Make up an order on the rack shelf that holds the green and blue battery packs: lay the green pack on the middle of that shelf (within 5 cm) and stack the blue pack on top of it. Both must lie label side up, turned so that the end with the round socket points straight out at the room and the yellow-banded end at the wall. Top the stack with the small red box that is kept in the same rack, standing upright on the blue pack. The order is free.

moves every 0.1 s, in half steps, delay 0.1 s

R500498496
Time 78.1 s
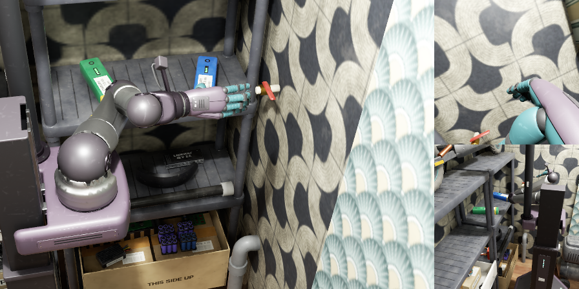C542 R522736561537537585593477470096t515488623i521606624m504606625r487607622l472604602e455775593

R500502496
R500512496e498516500
R498528498e496532500
R498544498e496548500
R498558498e494560499
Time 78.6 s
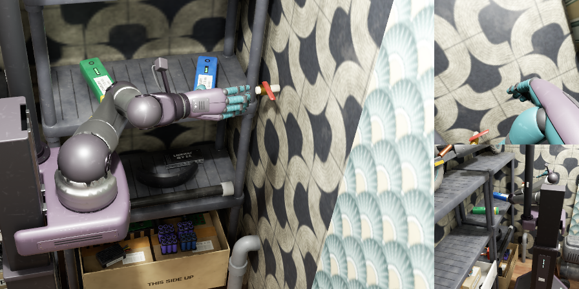C542 R522738561537537585593478470096t515488623i521606624m504606625r487607622l472604602e455777593

R500566496e490568497
R500558496e492560499
R500552496e494556499
R498544496e498546500
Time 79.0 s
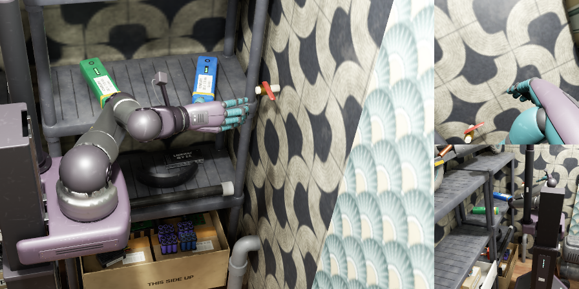C542 R522748561537537585593478470096t515488623i521606624m504606625r487607622l472604602e454787593

R498546498e498548500
R498548498e500550500
R500554498e498556500
R500554496e500556500
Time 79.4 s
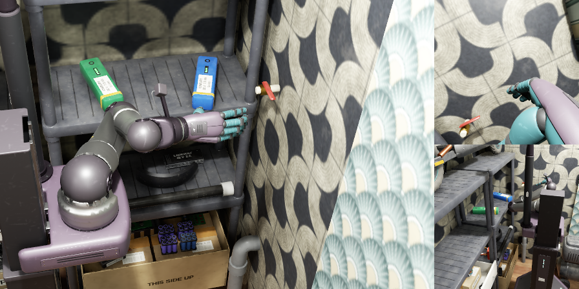C542 R522756561537537585593478470096t515488623i521606624m504606625r487607622l472604602e454795593

R500552496e498556500
R500548496e500550500
R500548498e498550500
R500546498e500550502
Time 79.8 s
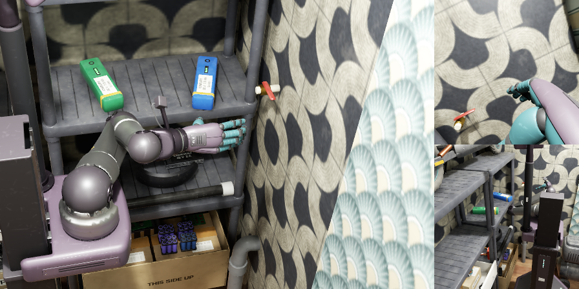C542 R522765561537537585593478470096t515488623i521606624m504606625r487607622l472604602e454804593

R498540498e506544501
R498526496e508530503
hold
hold
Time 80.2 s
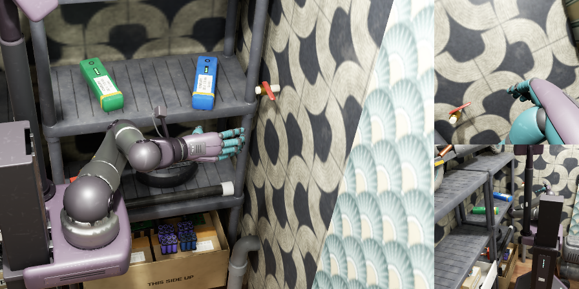C542 R522772561537537585593478470096t515488623i521606624m504606625r487607622l472604602e455811593

hold
hold
R502502496
R507508491498502502500
R518518482495506509500e506492503
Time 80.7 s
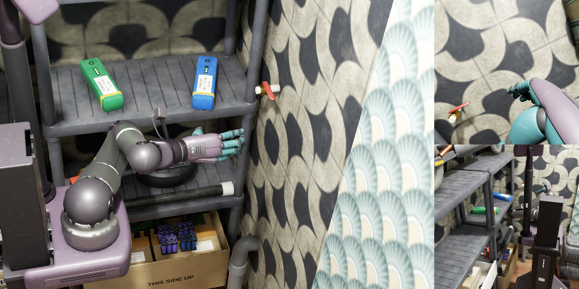C542 R522773561537537585593478470096t515488623i521606624m504606625r487607622l472604602e455811593

R531532471491512515500e514486501
R544550455486516522500e522476502
R554568440483520528500e532470501
R559588428478522536500e542462498
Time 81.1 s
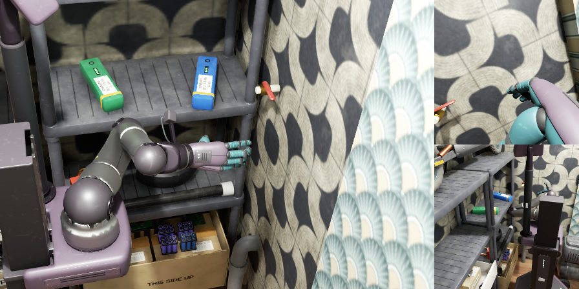C542 R528779556538545581592484465096t515488623i521606624m504606625r487607622l472604602e458809594

R558608416474520545500e552452499
R549626409471518555500e562446494
R534642402470512561500e571438489
R514654404471506569500e573434485
